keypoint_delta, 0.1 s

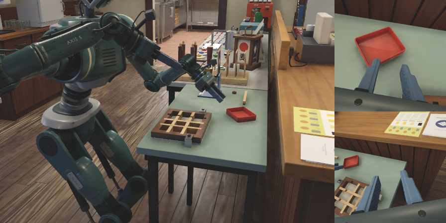R 20 224 926, 83 52 20, 24 -1 -97, 36. L 231 466 1320, 69 66 -29, -39 0 -92, 36. Base. Camera 552, 0 37 93, 100 0 0

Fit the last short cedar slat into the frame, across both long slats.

R500500500 L512498503518501526500501532
